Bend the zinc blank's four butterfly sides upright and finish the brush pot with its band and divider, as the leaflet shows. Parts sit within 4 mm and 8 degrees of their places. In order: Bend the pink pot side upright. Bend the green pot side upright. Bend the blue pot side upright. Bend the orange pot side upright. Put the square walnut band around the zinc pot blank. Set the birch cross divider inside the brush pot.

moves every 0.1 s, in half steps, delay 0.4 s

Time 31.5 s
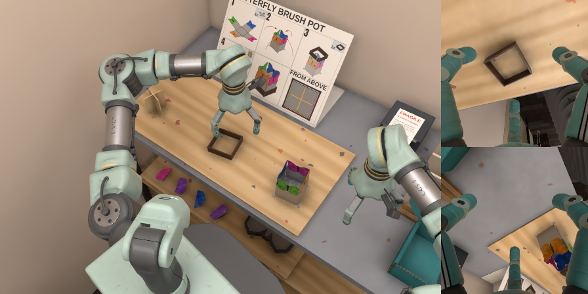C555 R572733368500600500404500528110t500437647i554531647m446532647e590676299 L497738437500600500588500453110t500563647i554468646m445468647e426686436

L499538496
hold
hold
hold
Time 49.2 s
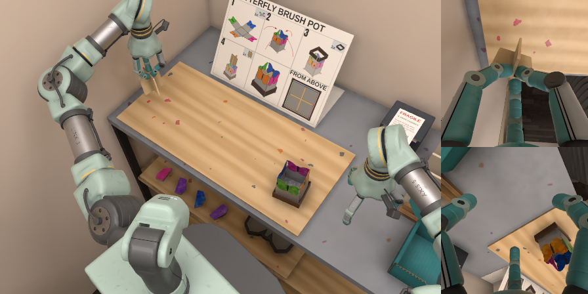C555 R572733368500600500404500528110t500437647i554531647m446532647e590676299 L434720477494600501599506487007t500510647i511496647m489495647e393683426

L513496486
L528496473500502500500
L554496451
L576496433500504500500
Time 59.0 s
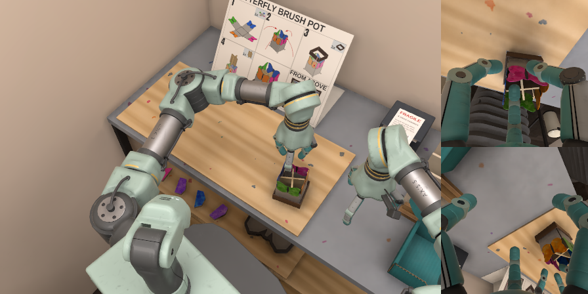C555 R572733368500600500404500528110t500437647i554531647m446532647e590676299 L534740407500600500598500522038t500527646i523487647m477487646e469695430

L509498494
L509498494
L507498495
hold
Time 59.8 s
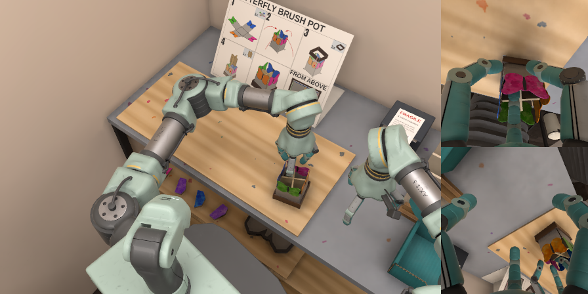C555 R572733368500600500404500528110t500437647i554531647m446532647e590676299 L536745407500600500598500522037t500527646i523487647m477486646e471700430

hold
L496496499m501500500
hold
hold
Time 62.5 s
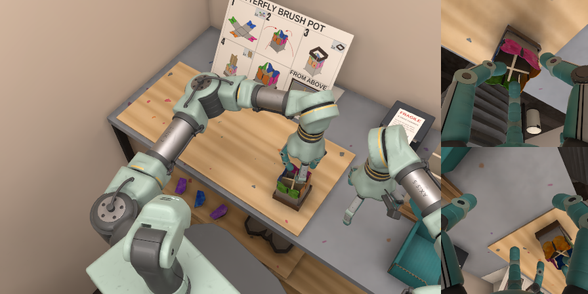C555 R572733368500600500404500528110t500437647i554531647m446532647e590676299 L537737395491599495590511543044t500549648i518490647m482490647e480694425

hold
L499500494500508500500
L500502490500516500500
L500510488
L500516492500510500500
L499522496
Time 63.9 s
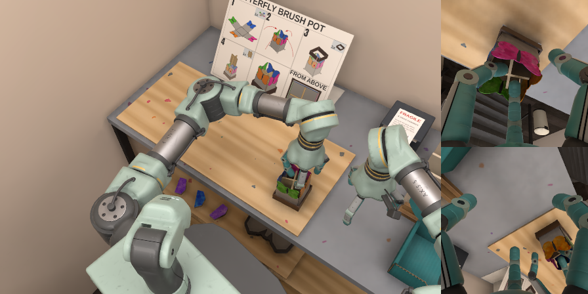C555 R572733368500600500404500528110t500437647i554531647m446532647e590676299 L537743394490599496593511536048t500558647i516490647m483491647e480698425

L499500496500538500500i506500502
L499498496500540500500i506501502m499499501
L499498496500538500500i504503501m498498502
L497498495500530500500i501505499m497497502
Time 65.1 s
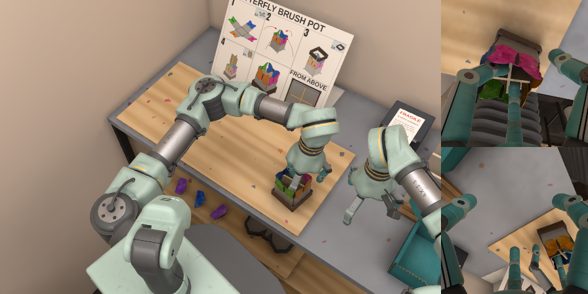C555 R572733368500600500404500528110t500437647i554531647m446532647e589676299 L537744393490599500599510506049t500558647i515493645m481488648e481696424

Li507494504m503503498
Li505496503
Li503498501
Li503499500
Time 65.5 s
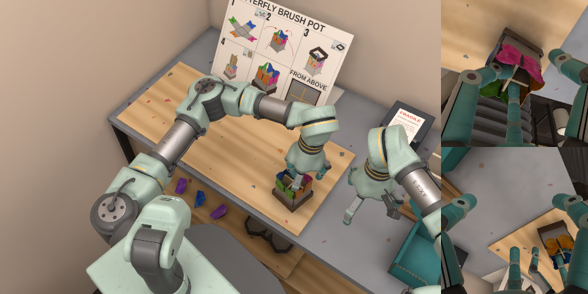C555 R572733368500600500404500528110t500437647i554531647m446532647e589676299 L537744393490599499598510516047t500558647i512494644m481488648e481696424

Li497502500m504502500
Li493505499m505503500
Li492505499
Li497502500
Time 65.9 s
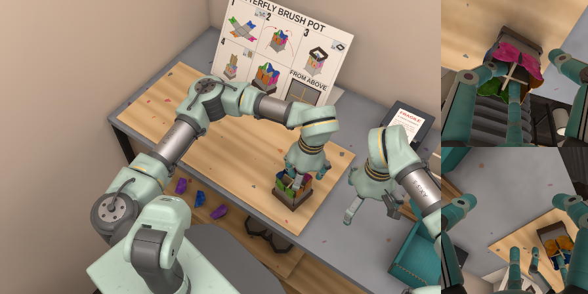C555 R572733368500600500404500528110t500437647i554531647m446532647e589676299 L537744393490599499598510516048t500558647i517490647m483490647e481696424

Li499500499m503502499
Li501498499m504502498
Li502497499m504503498
Li502496499m503502497
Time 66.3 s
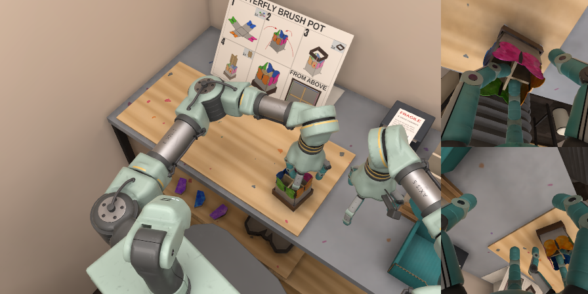C555 R572733368500600500404500528110t500437647i554531647m446532647e589676299 L537744393490599499598510516042t500558647i512494647m486492647e481696424

hold
Li501498500m500500499
Li499501502m497498502
Li499502501
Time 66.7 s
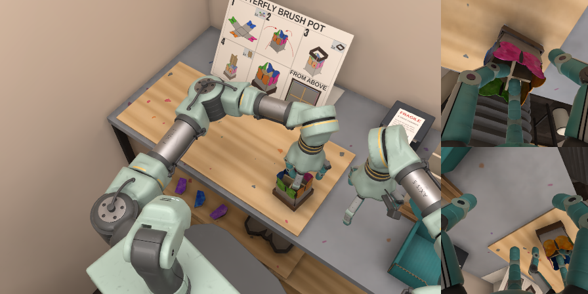C555 R572733368500600500404500528110t500437647i554531647m446532647e589676299 L537744393490599499598510516042t500558647i514492646m488493646e481696424

hold
hold
hold
L498498498500508500500i499501500
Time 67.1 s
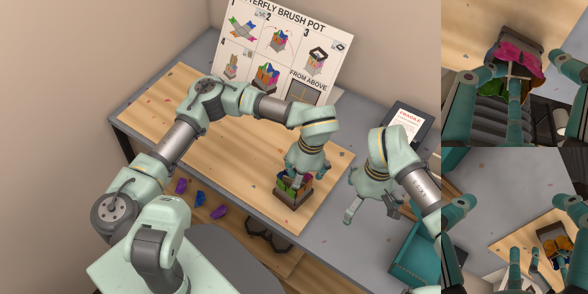C555 R572733368500600500404500528110t500437647i554531647m446532647e589676299 L537744393490599499598510516044t500558647i515490647m488493646e481697424

L498498498500516500500
L499496496500528500500
L499496496500534500500
L499496496500536500500
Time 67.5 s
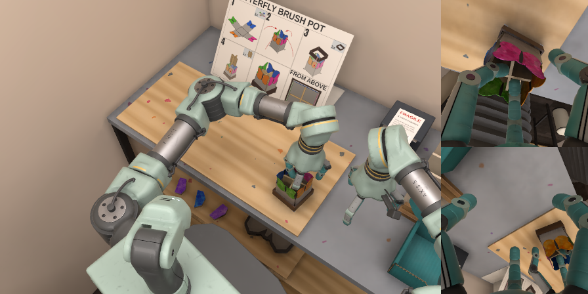C555 R572733368500600500404500528110t500437647i554531647m446532647e589676299 L537744393490599499598510515044t500558647i514491647m487493646e481696424

L499496496500534500500
L497498495500528500500e502498498
hold
L498498498498510500500
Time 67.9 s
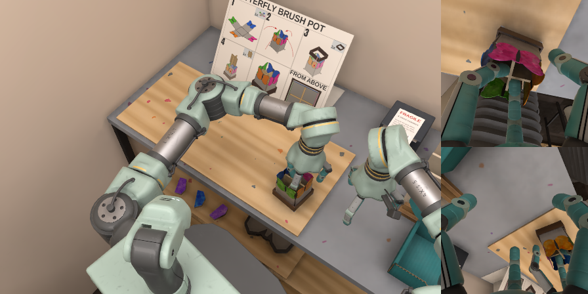C555 R572733368500600500404500528110t500437647i554531647m446532647e589676299 L537744393489599500599511502043t500558647i514492647m486492647e481695424

hold
hold
hold
Li499501499
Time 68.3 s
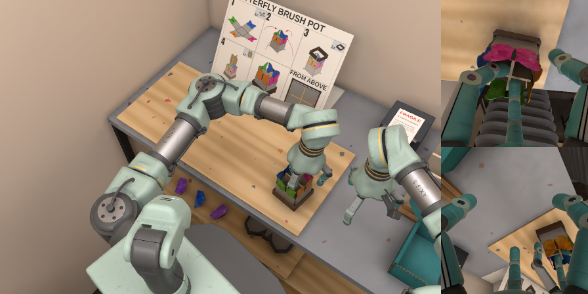C555 R572733368500600500404500528110t500437647i554531647m446532647e590676299 L537744393489599502599511487043t500558647i514492647m486493647e482694424

Li499502499
Li499501499m499499500
hold
Lm499499500
Li500500501m498498500
Li501499501m497497500
Lm496497501
hold
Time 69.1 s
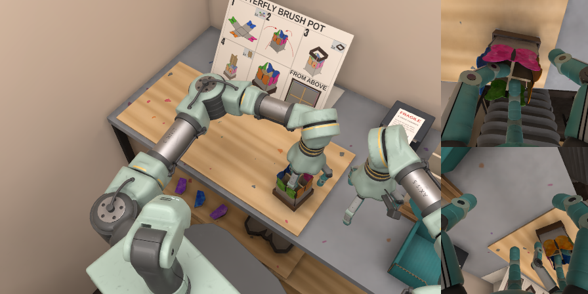C555 R572733368500600500404500528110t500437647i554531647m446532647e590676299 L537744393489599501598511486043t500558647i513492646m486492646e482694424

Lm498499502
Lm500501502
Lm502502501
Lm504504499
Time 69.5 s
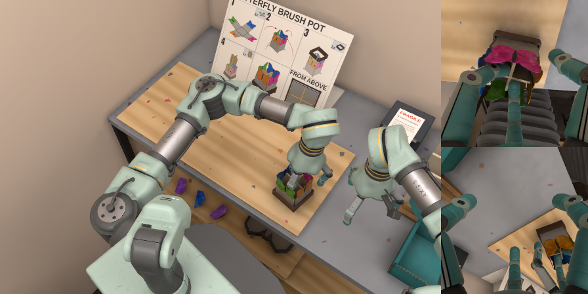C555 R572733368500600500404500528110t500437647i554531647m446532647e590676299 L537744393489599501598511486046t500558647i514492647m484490646e482694424

Lm503503498
Lm501501499
Lm500499498
Lm500498498
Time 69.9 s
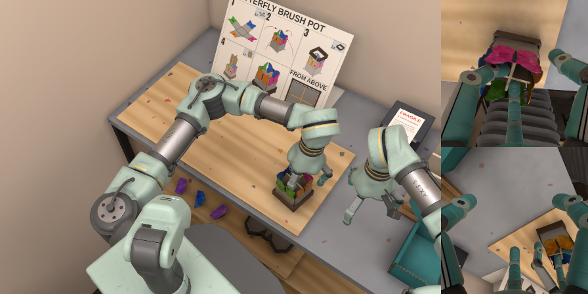C555 R572733368500600500404500528110t500437647i554531647m446532647e590676299 L537744393489599501598511486046t500558647i514492647m484491648e482694424

L498494500m499497498
L498488500m499499500
L496478499
L496468497m500501502
L496456497
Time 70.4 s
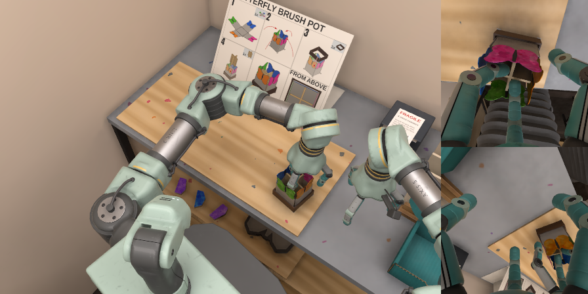C555 R572733368500600500404500528110t500437647i554531647m446532647e590676299 L537744393489599501598511486044t500558647i514492647m486492646e482694424

L498452498i501500499
L498460498
hold
hold
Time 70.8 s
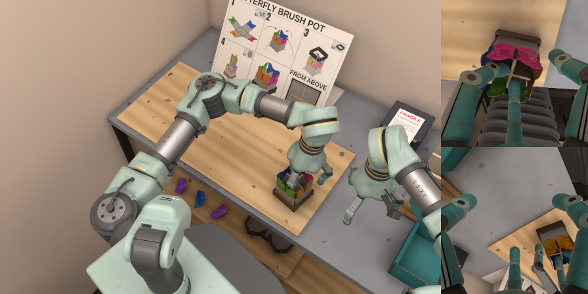C555 R572733368500600500404500528110t500437647i554531647m446532647e590676299 L537742393489599501598511486045t500558647i514492647m484491646e481692424

hold
hold
L498488500t500494500i514492501m486492500
L498476500t500486500i515492500
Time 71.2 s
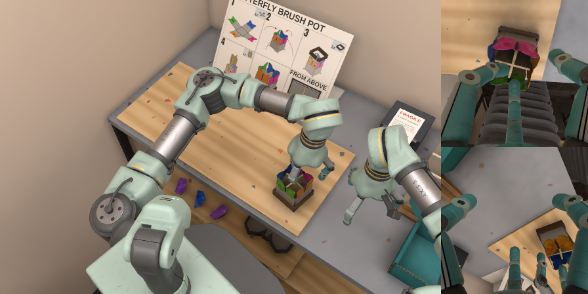C555 R572733368500600500404500528110t500437647i554531647m446532647e590676299 L537736393490599501598511486045t500558647i515492646m485491647e481688423

L498460500i512493500
L498448498t500488500
L498440498t500488500
L498440498t500495499i493504498m507504497
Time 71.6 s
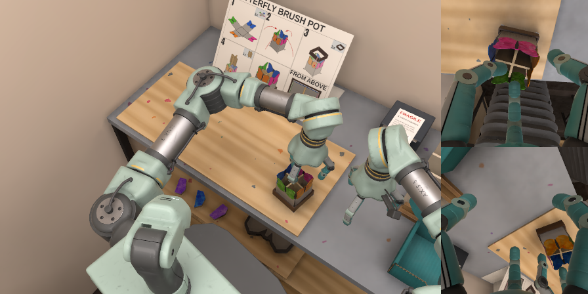C555 R572733368500600500404500528110t500437647i554531647m446532647e590676299 L537734393489599501598511486055t500551647i524486647m476486647e481687423

L496448499t500498500i501500500m499500500
L496458499t500497500i502499500m498499500
L498472500
hold
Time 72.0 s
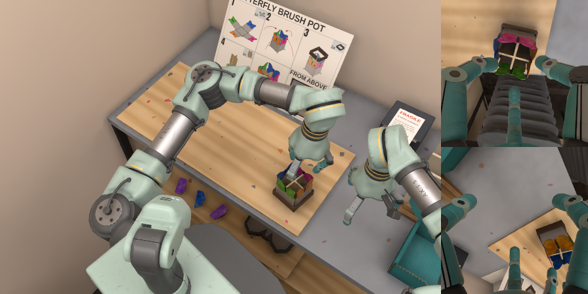C555 R572733368500600500404500528110t500437647i554531647m446532647e590676299 L537726393489599501598511486051t500537647i528484646m473484646e481680422

hold
hold
hold
hold
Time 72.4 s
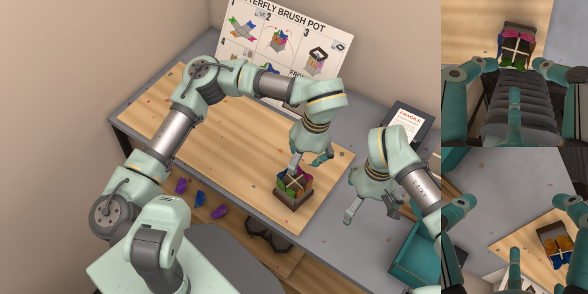C555 R572733368500600500404500528110t500437647i554531647m446532647e590676299 L537721393489599501598511486051t500535647i529483646m471484646e481677421

hold
hold
hold
hold
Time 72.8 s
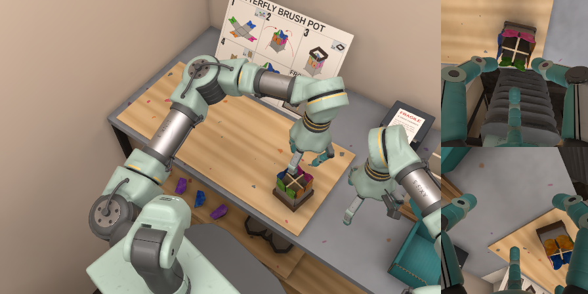C555 R572733368500600500404500528110t500437647i554531647m446532647e590676299 L537721393489599501598511486052t500534647i530483646m471483646e481676421

hold
hold
hold
hold
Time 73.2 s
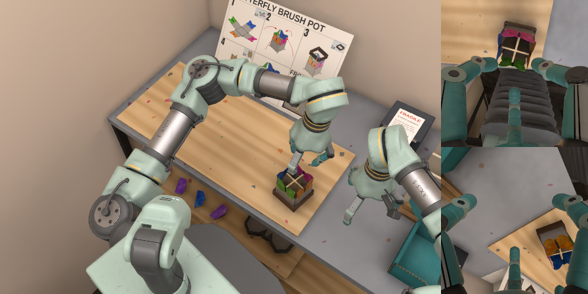C555 R572733368500600500404500528110t500437647i554531647m446532647e590676299 L537721393489599501598511486052t500534647i530483646m471483646e481676421

done
